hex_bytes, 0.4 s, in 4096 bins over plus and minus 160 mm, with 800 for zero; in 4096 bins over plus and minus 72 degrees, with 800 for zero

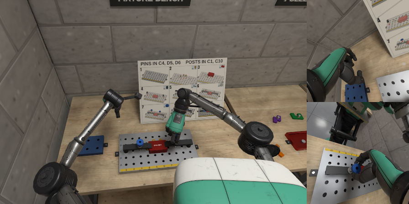R 139 777 527, -3 100 -1, -34 -2 -94, 28, tips 15 23 124, 24 66 125, 6 67 125, -10 42 56, -22 42 51. L -153 711 630, -3 100 2, 29 2 -96, 22, tips 16 -21 107, 17 -73 108, 7 -44 74, -10 -40 66, -22 -39 60. Base. Camera 888, 3 71 70, 100 -4 0

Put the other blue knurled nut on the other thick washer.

7E880B8307FF7FD7F5DB4800800800800800800800800800800800800800800800800800800800800800C57800800800800800800800800800800800800800800800800800800
